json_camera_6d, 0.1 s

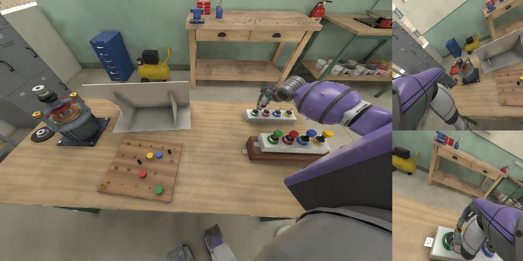R 326 -126 691, -16 55 82, 30 -76 57, 3, tips 18 33 106, 19 58 108, 6 45 64, -10 42 57. L -456 76 115, 0 60 80, 41 73 -55, 96, tips 15 12 123, 21 -106 124, 4 -106 125, -12 -107 122. Base. Head -24 53. Camera 567, 0 -60 -80
{"right": {"position": [0.326, -0.126, 0.691], "rotation": [-0.942, -0.333, 0.044, 0.297, -0.764, 0.573], "gripper": 0.003, "thumb": [0.018, 0.033, 0.106], "index": [0.019, 0.058, 0.108], "middle": [0.006, 0.045, 0.064], "ring": [-0.010, 0.042, 0.057]}, "left": {"position": [-0.456, 0.076, 0.115], "rotation": [0.913, -0.328, 0.244, 0.409, 0.731, -0.547], "gripper": 0.096, "thumb": [0.015, 0.012, 0.123], "index": [0.021, -0.106, 0.124], "middle": [0.004, -0.106, 0.125], "ring": [-0.012, -0.107, 0.122]}, "base": [0.000, 0.000, 0.000], "head": [-0.420, 0.926]}

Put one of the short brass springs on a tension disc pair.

{"right": {"position": [0.326, -0.126, 0.692], "rotation": [-0.942, -0.332, 0.045, 0.297, -0.765, 0.572], "gripper": 0.000, "thumb": [0.018, 0.035, 0.105], "index": [0.020, 0.054, 0.106], "middle": [0.006, 0.045, 0.064], "ring": [-0.010, 0.042, 0.057]}, "left": {"position": [-0.456, 0.076, 0.115], "rotation": [0.913, -0.328, 0.244, 0.408, 0.731, -0.547], "gripper": 0.096, "thumb": [0.015, 0.012, 0.123], "index": [0.021, -0.106, 0.124], "middle": [0.004, -0.106, 0.125], "ring": [-0.012, -0.107, 0.122]}, "base": [0.000, 0.000, 0.000], "head": [-0.423, 0.926]}
